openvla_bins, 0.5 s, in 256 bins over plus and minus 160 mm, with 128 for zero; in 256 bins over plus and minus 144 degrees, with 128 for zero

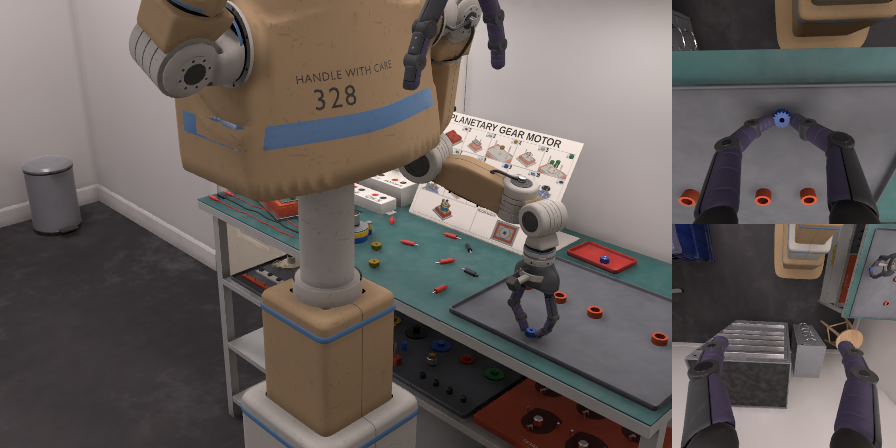R 134 -173 820, 1 92 40, 74 -27 62, 126, tips 0 -74 146, 0 74 147. L 386 204 1479, 1 92 40, -68 -29 67, 16, tips 0 14 146, 0 -18 148. Base. Camera 809, -1 -92 -40

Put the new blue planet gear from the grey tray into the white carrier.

128 128 128 128 128 128 255 128 128 128 128 128 128 132 100 121 128 128 128 0 128 126 127 128 132 126 128 128 128
